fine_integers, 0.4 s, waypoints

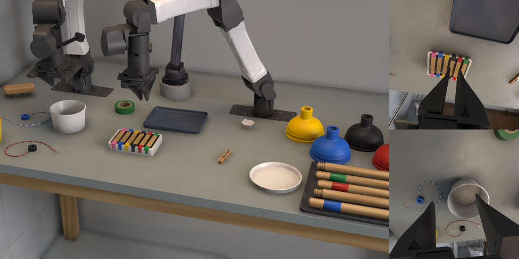R 267 -250 115, -5 -1 -100, 1 100 -1, 75. L 296 8 123, 7 0 -100, -2 100 0, 15. Camera 1811 597 890, -85 -25 -47, -28 96 0
26657,-24964,11480,-147,-30943,169,7500,29613,773,12315,-374,30756,-49,1505

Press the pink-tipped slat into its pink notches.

26646,-24950,11477,-145,-30922,173,7500,29221,1336,12842,-364,31192,-23,1449
